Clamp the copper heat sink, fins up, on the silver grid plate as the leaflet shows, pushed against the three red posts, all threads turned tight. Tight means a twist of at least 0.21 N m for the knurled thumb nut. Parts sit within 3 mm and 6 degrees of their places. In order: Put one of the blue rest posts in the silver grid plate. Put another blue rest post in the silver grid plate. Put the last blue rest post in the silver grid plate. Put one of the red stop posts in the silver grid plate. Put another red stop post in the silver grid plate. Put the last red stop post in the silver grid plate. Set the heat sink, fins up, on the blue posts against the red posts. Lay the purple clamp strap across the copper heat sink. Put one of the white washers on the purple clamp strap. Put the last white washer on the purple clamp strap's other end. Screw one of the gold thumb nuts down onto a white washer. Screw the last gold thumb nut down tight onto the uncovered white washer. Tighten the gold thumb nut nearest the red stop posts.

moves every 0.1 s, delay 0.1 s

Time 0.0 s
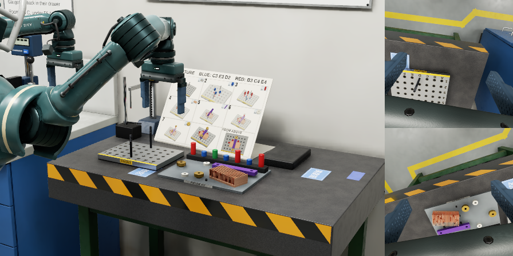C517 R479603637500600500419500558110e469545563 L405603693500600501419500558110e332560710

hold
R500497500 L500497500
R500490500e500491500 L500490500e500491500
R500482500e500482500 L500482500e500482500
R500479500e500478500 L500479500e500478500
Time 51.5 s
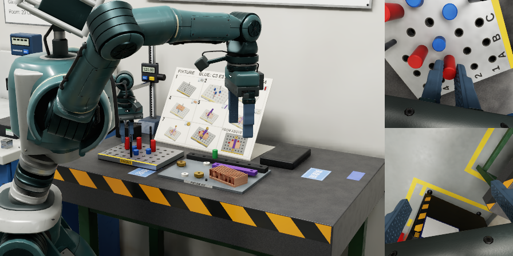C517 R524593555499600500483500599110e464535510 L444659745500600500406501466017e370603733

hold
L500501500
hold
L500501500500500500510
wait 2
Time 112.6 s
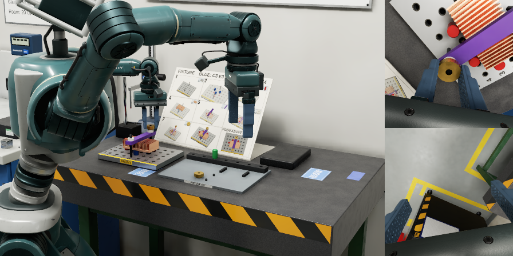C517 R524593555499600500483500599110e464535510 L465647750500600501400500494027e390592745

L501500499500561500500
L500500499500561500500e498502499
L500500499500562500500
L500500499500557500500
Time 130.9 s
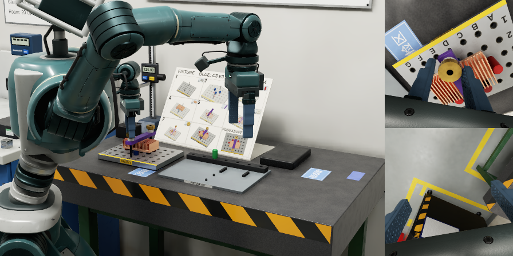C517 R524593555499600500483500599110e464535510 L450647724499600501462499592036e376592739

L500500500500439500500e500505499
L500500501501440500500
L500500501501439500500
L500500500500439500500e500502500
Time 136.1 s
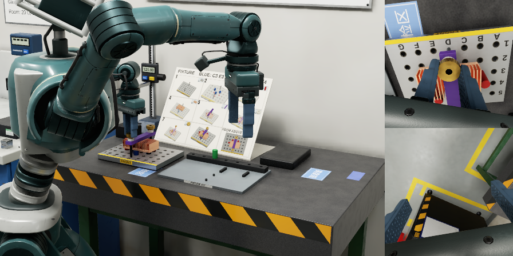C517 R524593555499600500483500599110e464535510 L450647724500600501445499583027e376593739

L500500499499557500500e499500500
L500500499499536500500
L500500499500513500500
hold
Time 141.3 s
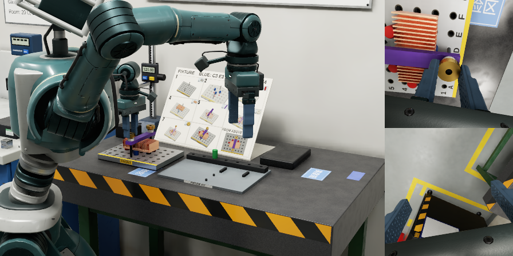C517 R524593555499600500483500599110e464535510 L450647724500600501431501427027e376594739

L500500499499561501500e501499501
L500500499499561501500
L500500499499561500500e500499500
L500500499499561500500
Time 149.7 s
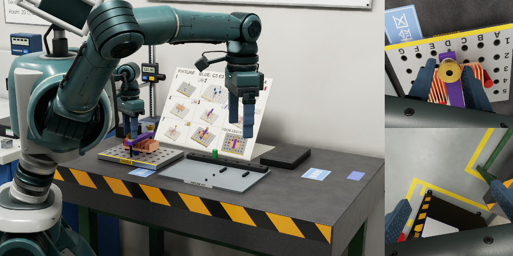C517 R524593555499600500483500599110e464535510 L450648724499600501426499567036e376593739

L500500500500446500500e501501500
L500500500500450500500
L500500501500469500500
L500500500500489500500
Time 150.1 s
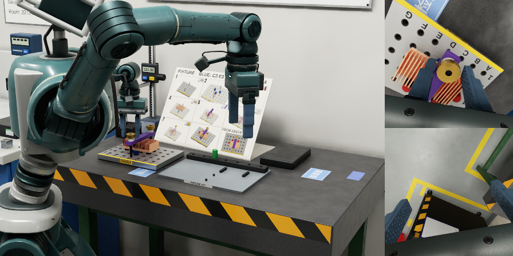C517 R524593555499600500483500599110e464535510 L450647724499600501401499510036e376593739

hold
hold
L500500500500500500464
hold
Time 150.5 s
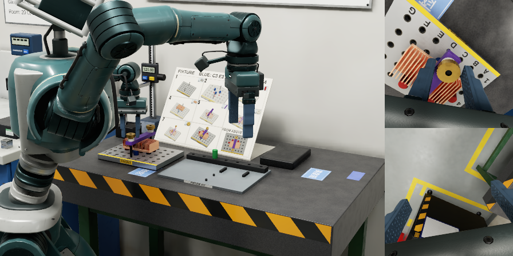C517 R524593555499600500483500599110e464535510 L450647724499600501400499506036e376593739

hold
hold
L500500500500504500500
L500500500500522500500e499501500
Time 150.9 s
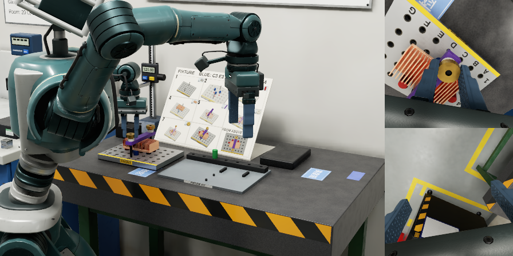C517 R524593555499600500483500599110e464535510 L450647724499600501400499506027e376593739

L500500500500543500500
L500500500500554500500e499500500
L500500500500556500500
L501500500500555500500e500501500
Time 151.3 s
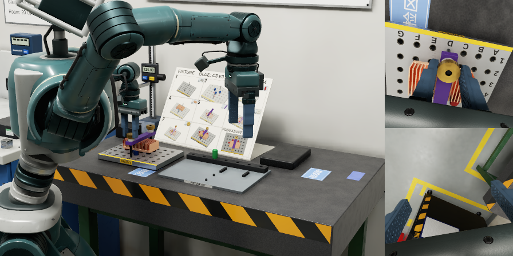C517 R524593555499600500483500599110e464535510 L450648724500600501421499561030e376593739

L501500500500555500500
L501500500499555500500
L501500499499551500500e501498501
L501500499499533500500
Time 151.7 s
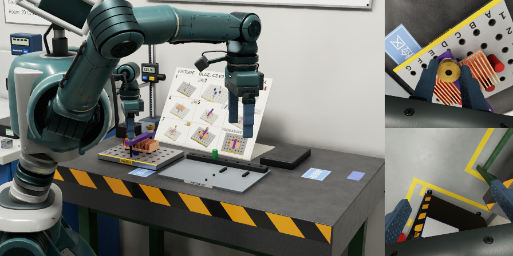C517 R524593555499600500483500599110e464535510 L450648724499600501488499599030e376592739

hold
L500500499500503500500
hold
L500500499500500500512
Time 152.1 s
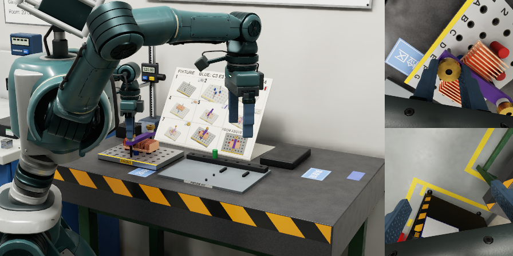C517 R524593555499600500483500599110e464535510 L450648724499600501508499600029e376592739

hold
hold
hold
L500499500500496500500
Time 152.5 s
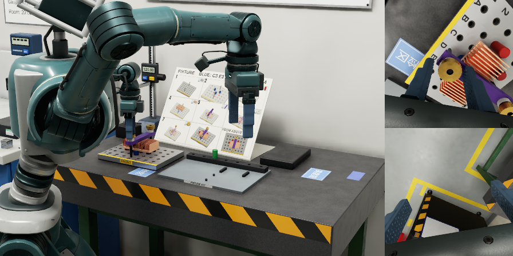C517 R524593555499600500483500599110e464535510 L450648724499600501509499600041e377592739

L500494500500478500500
L500488501500458500500e500505499
L501486503500448500500e501505500
L504488507500446500500e503502502
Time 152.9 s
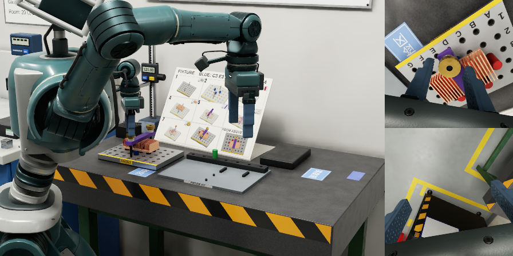C517 R524593555499600500483500599110e464535510 L450644724500600501468499595041e377593739

L505492509499446500500e505501502
L507493512500447500500e505500503
L507496513500446500500e506499503
L508498513500446500500e506499503
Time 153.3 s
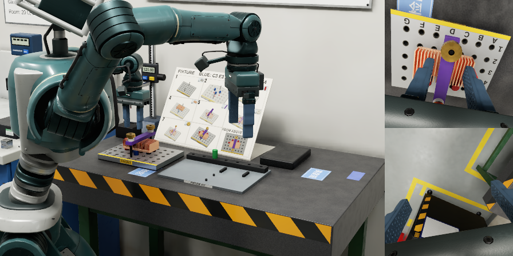C517 R524593555499600500483500599110e464535510 L452640728499600500410500543041e378593740

L508499513500446500500e505499503
L508499514500446500500e506499503
L508500514500446500500e505499503
L508500514500447500500e505499503
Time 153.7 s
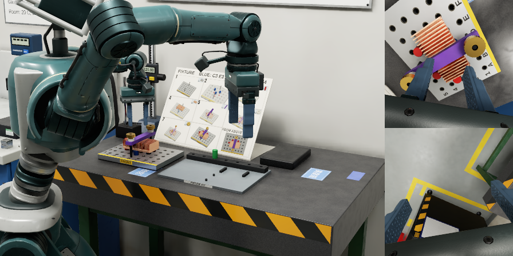C517 R524593555499600500483500599110e464535509 L456640734500600500406500465041e381593741

L508500513500447500500e506499503
L508500513500446500500
L508500514500446500500
L508500514500446500500
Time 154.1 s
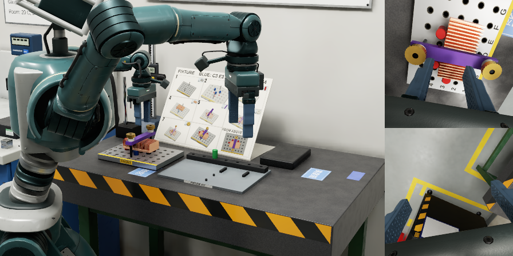C517 R524593555499600500483500599110e464535509 L460640741500600500468500405041e384591743

L508501513500446500500e507501503
L508501513500447500500
L507503513500447501500
L507505512500447501500
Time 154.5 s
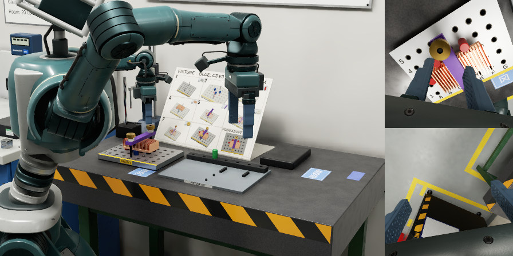C517 R524593555499600500483500599110e464535510 L463640746500600500536500407041e387591744

L506508510500446500500
L504511508500446500500e504500501
L502513504500448501500e503502501
L501513501500454500500e501502500
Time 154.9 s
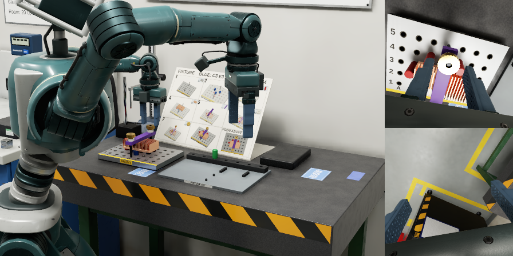C517 R524593555499600500483500599110e464535510 L465644750500600500592500461041e390590745

L500508500501471500500
hold
L500501500500498500500
L500500500
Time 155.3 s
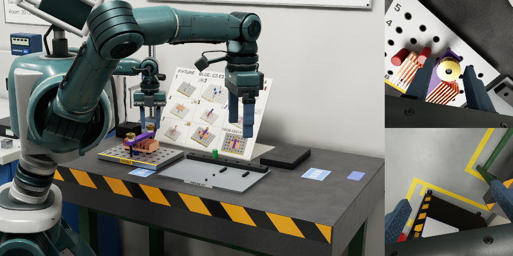C517 R524593555499600500483500599110e464535510 L465647750500600501600500495041e390590745

hold
hold
hold
L500500500500523500460
L500500500500546500500
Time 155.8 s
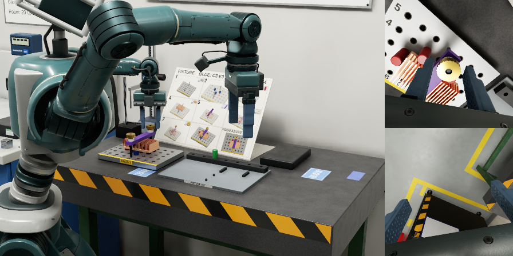C517 R524593555499600500483500599110e464535510 L465647750500600500600500492039e390590745

L500500500500555500500
L501500500500555500500e501501500
L501500500500555500500
L501500500500556500500
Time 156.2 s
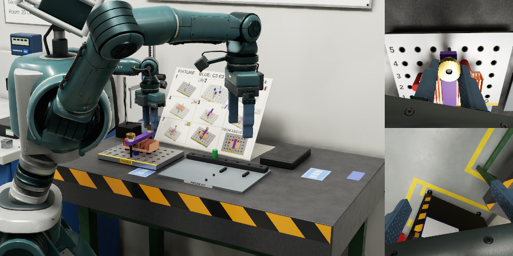C517 R524593555499600500483500599110e464535510 L465647750499600500564501423027e390590745

L501500500500556500500
L501500500500556500500e500503499
L501500499500556500500
L501500499500557500500
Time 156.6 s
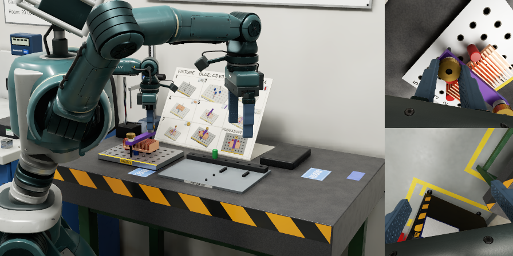C517 R524593555500600500483500599110e464535510 L465647750499600501489501401027e390590745

L501500499499557500500
L501500499499557500500
L500500499500557500500
L500501500500557500500e499503499
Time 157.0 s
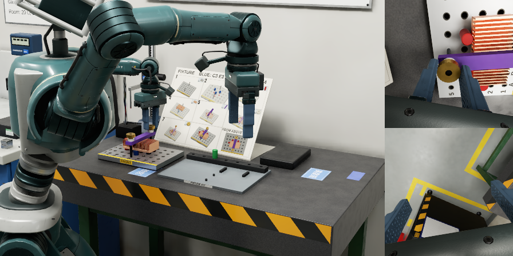C517 R524593555499600500483500599110e464535510 L465647750499600501420500440030e390589745

L500501500500557500500
L500500500500556500500
L500500500500556500500
L500500500500556500500
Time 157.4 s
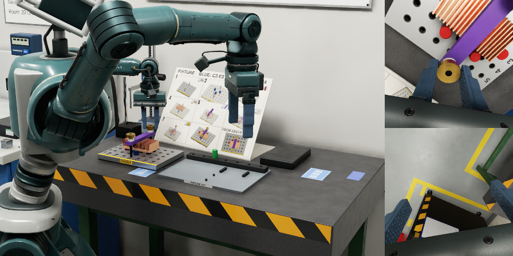C517 R524593555499600500483500599110e464535510 L465648750499600501402499518030e390590745

L501500500500556500500
L501500500500556500500e500503499
L501500500500556500500
L501500500500552500500
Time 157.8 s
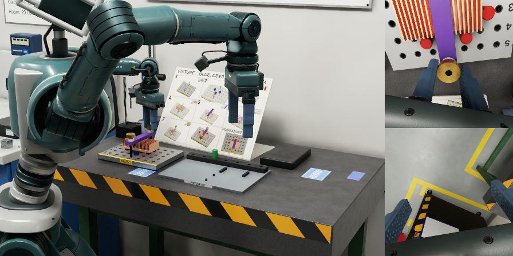C517 R524593555499600500483500599110e464535510 L465648750500600501445499584030e390589745

L500500499500534500500
L500500499
hold
hold
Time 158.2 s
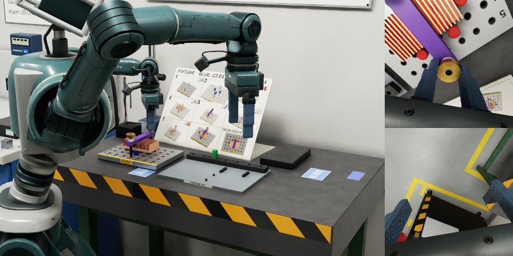C517 R524593555499600500483500599110e464535510 L465648750500600501481499598028e390589745

L501500499499501500517
hold
hold
hold
hold
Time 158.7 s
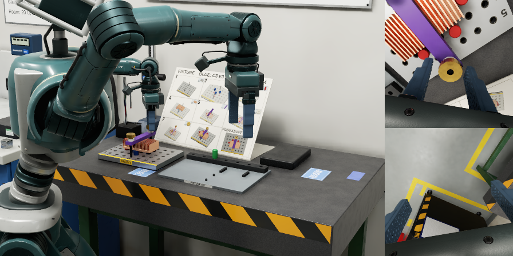C517 R524593555499600500483500599110e464535510 L465648750500600500482500598045e390589745

hold
L499493500501498500500
L499481500501494500500
L499467499500490500500
L498457496500487500500
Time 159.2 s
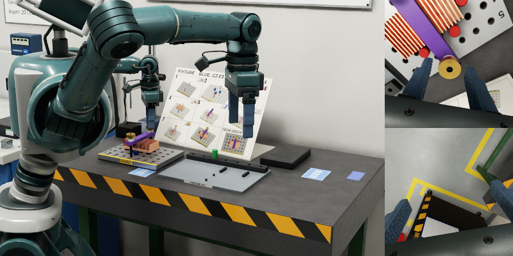C517 R524593555499600500483500599110e464535510 L465642750500600501476499597045e390589745

L495452492500486500500
L492452489500486500500e503502501
L492459488500487500500e505503501
L493469490500490501500
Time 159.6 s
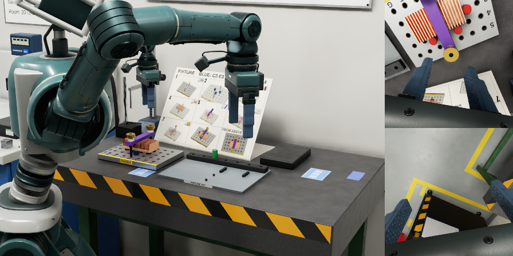C517 R524593555499600500483500599110e464535510 L463624747501600501459499591045e390589745

L495481493500494501500
hold
hold
hold
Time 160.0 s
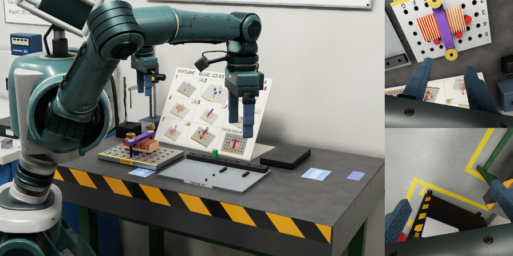C517 R524593555499600500483500599110e464535510 L461615743500600501450499587045e391590745

hold
hold
hold
hold
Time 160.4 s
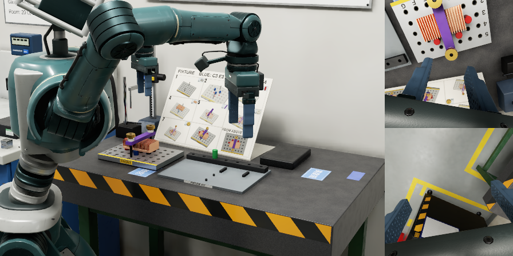C517 R524593555499600500483500599110e464535510 L461615744500600501450499587045e392590745

hold
hold
hold
hold
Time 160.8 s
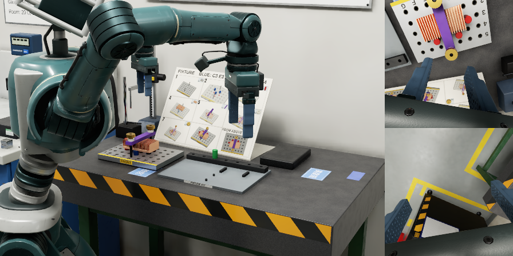C517 R524593555499600500483500599110e464535510 L461615744500600501450499587045e392590745

done
